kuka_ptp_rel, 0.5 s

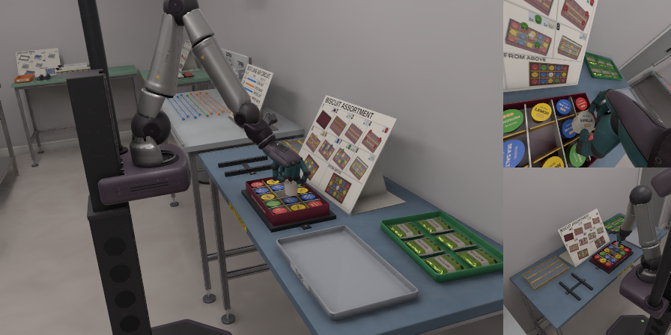R joints 3 22 -25 131 24 -7 -2, 418 -195 945, 4 2 -100, 69 -72 1, 22, tips 17 22 106, 17 72 108, 6 45 64, -10 42 57, -22 41 52. Torso joints 710. Base. Camera -21 -1389 1460, 25 91 -34, 95 -29 -7

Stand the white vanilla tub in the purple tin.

PTP_REL {A1 -10.09, A2 1.46, A3 -2.83, A4 2.28, A5 8.26, A6 -2.32, A7 -1.22}
GRIP(6.5)
